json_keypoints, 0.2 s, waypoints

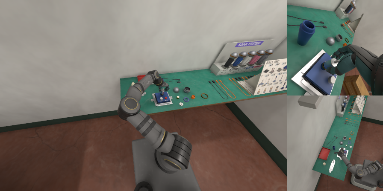R 514 -113 870, 0 1 -100, 2 -100 -1, 30, tips 13 17 105, 20 60 105, 5 60 105. Base. Camera 15 145 1469, 62 -12 -78, -18 -98 0
{"arm": {"points": [514.1, -114.5, 990.2, 513.7, -88.1, 870.4, 514.8, -138.6, 869.9], "thumb": [13.0, 16.9, 104.5], "index": [20.4, 59.7, 104.9], "middle": [5.3, 60.3, 105.0]}, "base": [0.0, 0.0, 0.000]}

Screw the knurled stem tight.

{"arm": {"points": [514.5, -114.2, 990.6, 500.2, -89.2, 870.8, 528.1, -137.4, 870.3], "thumb": [13.1, 14.1, 103.9], "index": [20.4, 62.1, 104.9], "middle": [5.2, 62.7, 105.0]}}
